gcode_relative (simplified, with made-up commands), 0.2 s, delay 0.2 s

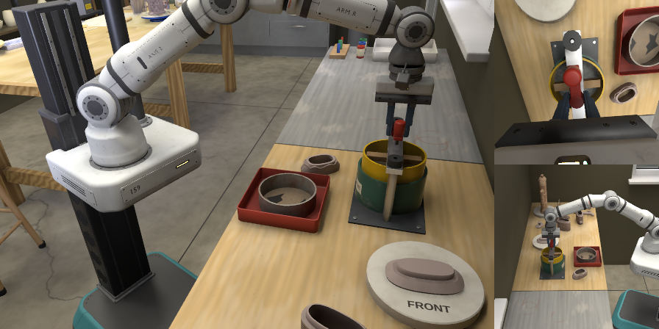R 658 360 186, 0 0 -100, -92 -40 0, 25. Base. Camera 960 -452 594, -60 62 -51, 75 66 -6

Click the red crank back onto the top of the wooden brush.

G91 G1 X0.1 Y-0.3 Z-0.4 A0.0 B0.0 C0.0 S39.9
